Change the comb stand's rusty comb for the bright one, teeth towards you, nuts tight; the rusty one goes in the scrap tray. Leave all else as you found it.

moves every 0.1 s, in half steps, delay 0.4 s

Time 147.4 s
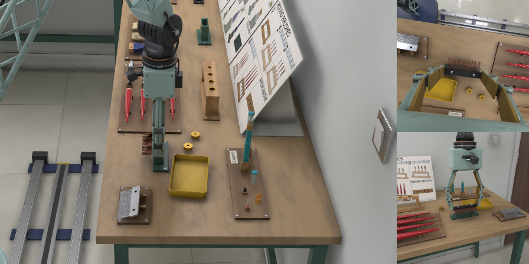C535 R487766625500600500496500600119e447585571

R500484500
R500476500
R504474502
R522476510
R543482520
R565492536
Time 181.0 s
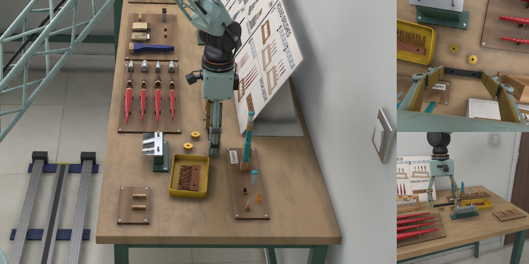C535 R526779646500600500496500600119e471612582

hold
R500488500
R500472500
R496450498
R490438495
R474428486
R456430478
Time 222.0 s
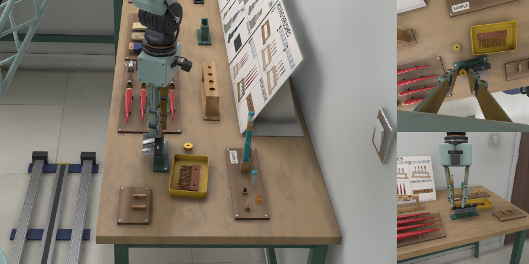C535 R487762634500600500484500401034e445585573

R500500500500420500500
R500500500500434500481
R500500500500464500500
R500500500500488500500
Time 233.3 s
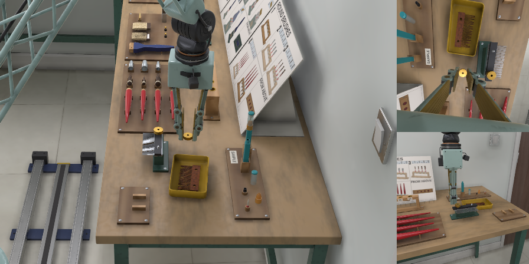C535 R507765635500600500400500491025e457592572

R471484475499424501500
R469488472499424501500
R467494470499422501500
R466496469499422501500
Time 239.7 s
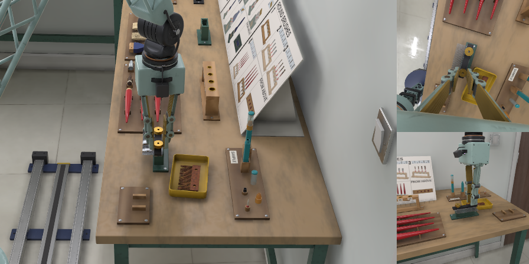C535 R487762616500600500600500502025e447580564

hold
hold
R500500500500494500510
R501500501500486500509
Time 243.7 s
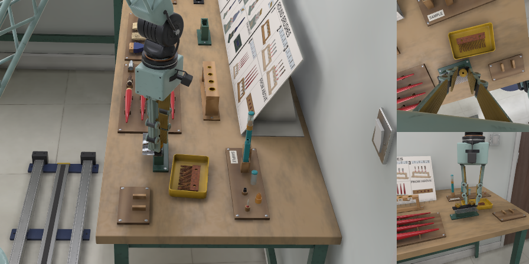C535 R487762617500600500471500404034e447579564

R500500500500582500500
R500500500500584500500
R500500500500582500500
R500500500500582500500
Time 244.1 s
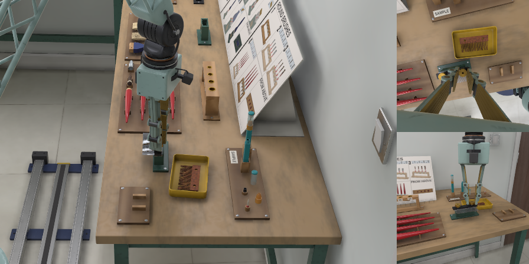C535 R487762616500600500456500410025e447579564

R500500500500582500500
R500500500500582500500
R500500500500582500500
R500500500500582500500
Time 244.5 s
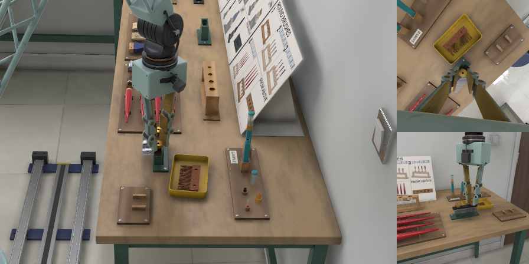C535 R487762616500600500412500453025e447579564

R500500500500582500500
R500500500500582500500
R500500500500582500500
R500500500500582500500
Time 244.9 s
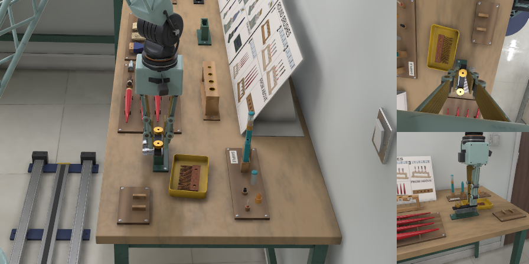C535 R487762616500600500401500513025e447579564

R500500500500582500500
R500500500500582500500
R500500500500582500500
R500500500500582500500
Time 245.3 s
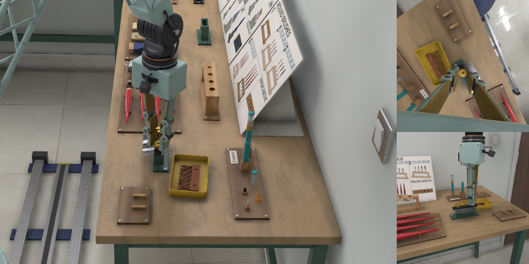C535 R487762616500600500427500568025e447579564

R500500500500582500500
R500500500500584500500
R500500500500582500500
R500500500500582500500
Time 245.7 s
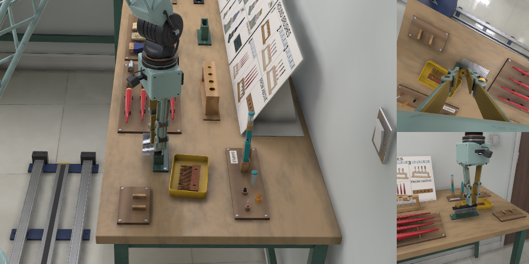C535 R487762616500600500480500598025e447579564

R500500500500582500500
R500500500500582500500
R500500500500582500500
R500500500500582500500
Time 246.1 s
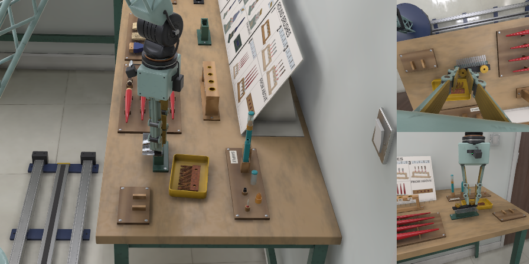C535 R487762616500600500541500591025e447579564

R500500500500582500500
R500500500500582500500
R501500501500582500500
R501500501500582500500
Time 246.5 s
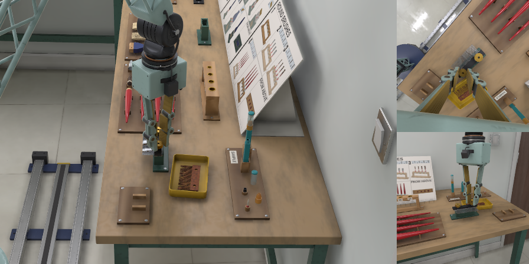C535 R487762616500600500587500550025e447580564

R501500501500582500500
R500500500500572500500
R500500500500540500500
hold
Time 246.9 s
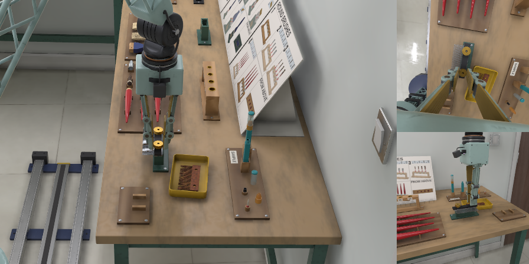C535 R487762616500600500600500490025e447580564

hold
R501500501501496501510
R501500501501488501508
R501500501500462500500
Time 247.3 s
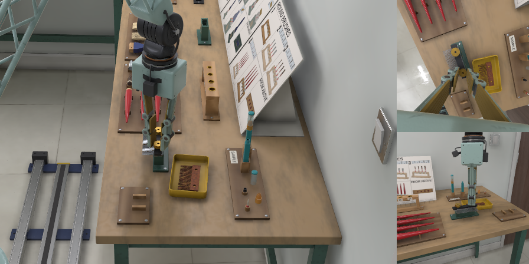C535 R487762616500600499591500458025e447580564

R500500500500434500500
R500500500500420500500
R500500500500418500500
R500500500500418500500
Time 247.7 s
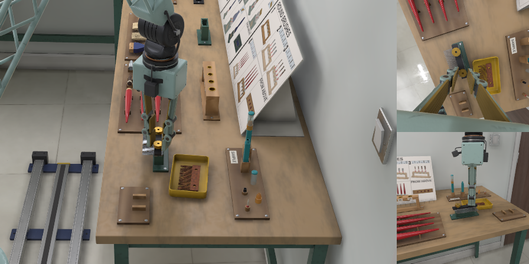C535 R487762617500600500596500471034e447580564

R500500500500418500500
R500500500500420500500
R499500499500420500500
R499500499500418500500
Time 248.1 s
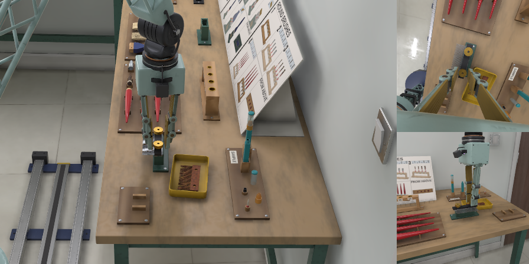C535 R487762617500600500595500531034e447580564

R500500500500418500500
R500500500500420500500
R500500500500420500500
R500500500500420500500
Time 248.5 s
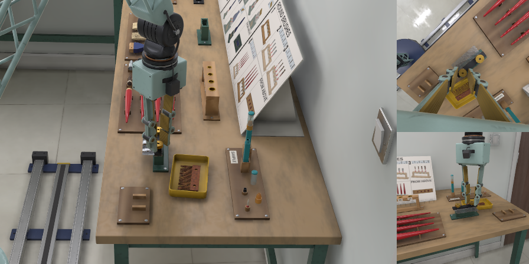C535 R487762616500600500560500580034e447580564

R500500500500420500500
R500500500500418500500
R500500500500418500500
R500500500500420500500
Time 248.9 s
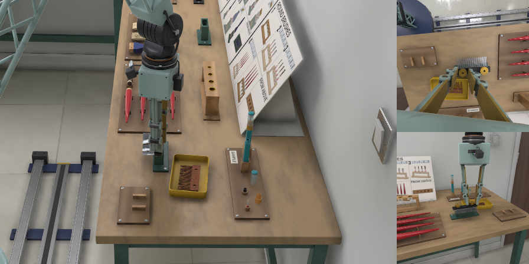C535 R487762616500600500504500600034e447580564

R500500500500420500500
R500500500500420500500
R500500500500420500500
R500500500500420500500
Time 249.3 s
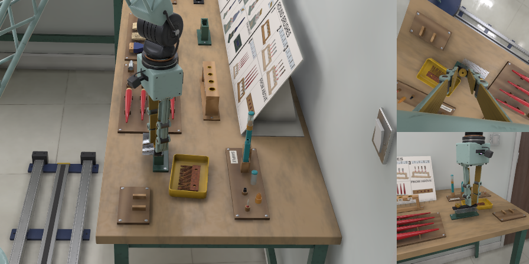C535 R487762616500600500445500584034e447580564

R500500500500418500500
R500500500500418500500
R500500500500420500500
R500500500500420500500
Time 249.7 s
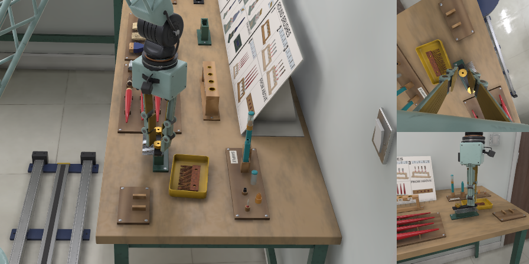C535 R487762616500600500407500538034e447580564

R500500500500418500500
R500500500500418500500
R500500500500420500500
R500500500500420500500
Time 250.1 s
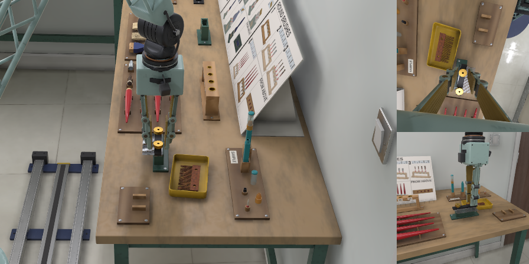C535 R487762616500600500403500478034e447580564

R500500500501420499500
R500500500501420499500
R500500500500426500481
R500500500500452500500
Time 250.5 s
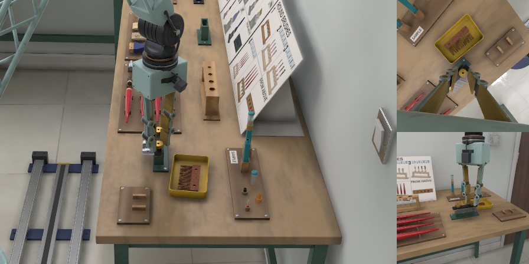C535 R487762616499600500433500425034e447580564

R500500500500486500500
R501500501500532500500
R501500501500568500500
R500500500500582500500
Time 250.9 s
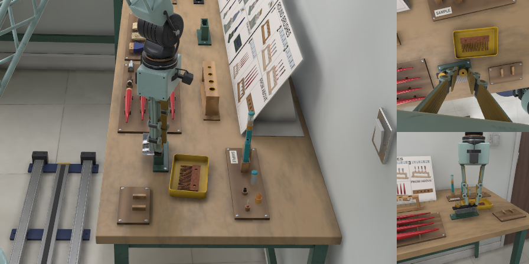C535 R487762616500600500478500402026e447580564

R500500500500584500500
R500500500500584500500
R500500500500582500500
R500500500500582500500
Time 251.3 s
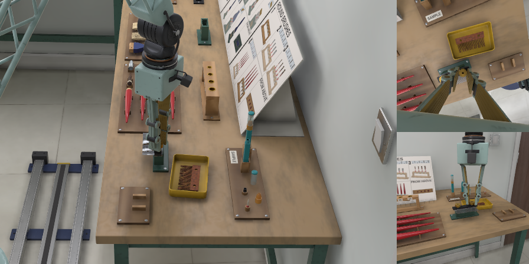C535 R487762616500600500443500418026e447580564

R500500500500582500500
R500500500500582500500
R500500500500582500500
R500500500500582500500
